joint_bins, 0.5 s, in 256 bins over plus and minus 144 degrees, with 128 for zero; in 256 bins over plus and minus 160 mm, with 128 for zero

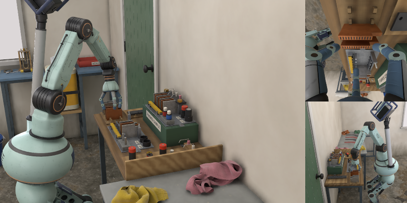R joints -43 20 111 -23 55 89, 314 239 91, 0 -28 -96, 86 -49 14, 90, tips 0 -53 147, 46 27 147, -45 26 147. Torso joints 214. Base. Camera -87 -1645 782, 31 89 -33, 94 -33 -1

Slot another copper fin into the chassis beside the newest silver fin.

128 129 128 128 127 128 130 128 131 127 123 125 127 133 125 128 128 128 128 128
